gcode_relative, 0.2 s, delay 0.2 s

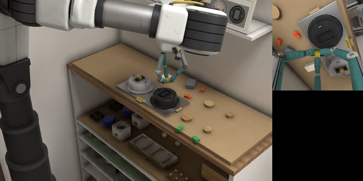R 502 -187 959, 14 16 -98, -54 84 6, 13, tips 0 -13 199, 11 6 199, -12 6 199. Base. Camera -375 -1000 1688, 56 63 -55, 74 -67 -2

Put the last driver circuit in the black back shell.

G91 G1 X-7.5 Y-5.1 Z-7.8 A0.0 B0.2 C5.8 S0.0
